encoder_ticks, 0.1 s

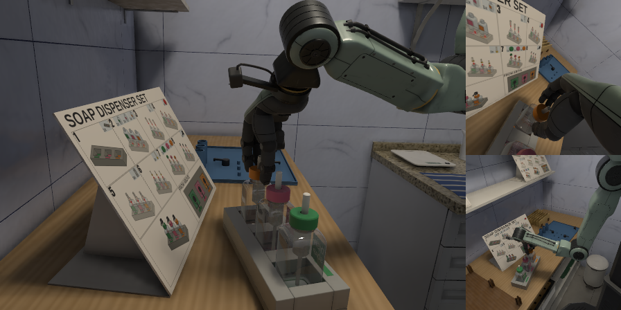R joints -44 7 101 -39 -109 86, 469 202 144, -1 0 -100, 57 -82 0, 48, tips 19 23 149, 31 90 150, 8 90 149, -13 50 74. Torso joints 795. Base. Camera 295 766 341, 36 -89 -28, -92 -39 4
1550,2123,3193,1606,805,3029,48,19,23,149,31,90,150,8,90,149,-13,50,74,795,0,0,2048

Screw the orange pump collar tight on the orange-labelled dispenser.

1559,2070,3259,1626,904,2885,48,19,23,149,30,89,149,8,90,149,-13,48,79,795,0,0,2048
